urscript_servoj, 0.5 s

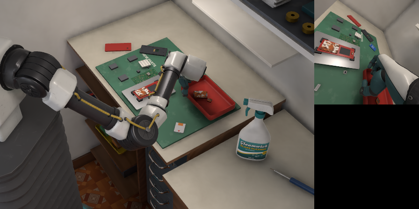R joints 10 47 91 65 -68 -31, 471 -441 941, 1 0 -100, 87 49 0, 24, tips 16 20 107, 16 74 108, 6 43 74, -10 40 66, -21 39 60. Torso joints 442. Base. Camera -716 -800 2172, 64 25 -73, 35 -94 -1
servoj([0.1818, 0.8216, 1.5886, 1.1331, -1.1920, -0.5343])
rq_move(191)
set_thumb([0.016, 0.020, 0.107])
set_index([0.016, 0.074, 0.108])
set_middle([0.006, 0.043, 0.074])
set_ring([-0.010, 0.040, 0.066])
set_little([-0.021, 0.039, 0.060])
set_torso([0.442])
set_base([0.000, 0.000, 0.0000])

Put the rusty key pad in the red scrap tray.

servoj([0.0865, 0.7223, 1.8664, 1.1441, -1.3533, -0.6343])
set_middle([0.006, 0.043, 0.073])
set_ring([-0.010, 0.040, 0.065])
